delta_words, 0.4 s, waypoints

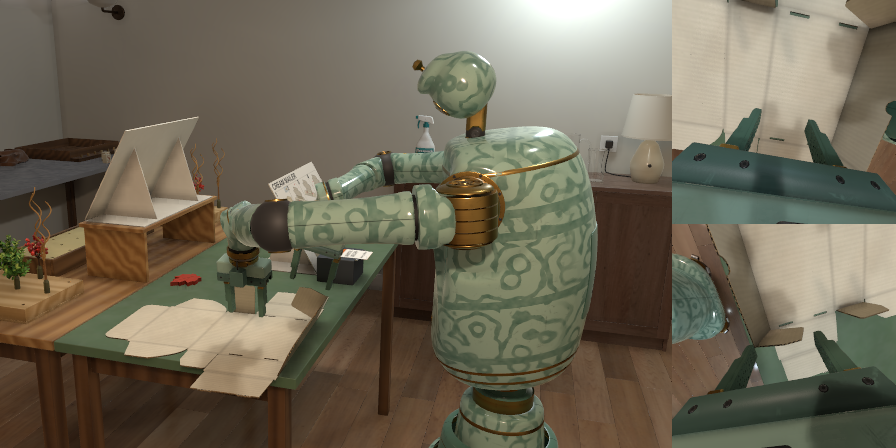R -51 535 1513, -21 98 1, -95 -21 24, 80. L -189 561 1386, 2 99 15, 96 3 -28, 62. Base. Camera 646, 0 25 97, 100 -2 0

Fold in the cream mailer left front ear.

R left 73 down 10 near 67 tipnear 7 ccw 1 tipright 6 L right 77 up 27 near 68 tipnear 4 ccw 1 tipleft 2 B500500500
